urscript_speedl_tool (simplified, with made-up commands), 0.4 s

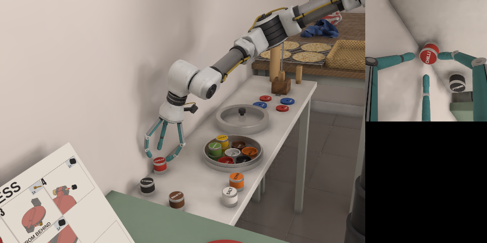R -128 652 1093, -35 93 8, 2 9 -100, 54, tips 0 -33 200, 29 17 199, -28 16 199. Camera 724, -3 44 90, 100 8 0

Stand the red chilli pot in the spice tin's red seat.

speedl(in_tool([0.024, 0.005, 0.062, 0.00, 0.00, 0.00]), a=5)
rq_move(177)
set_thumb([0.000, 0.000, 0.000])
set_index([0.000, 0.000, 0.000])
set_middle([0.000, 0.000, 0.000])
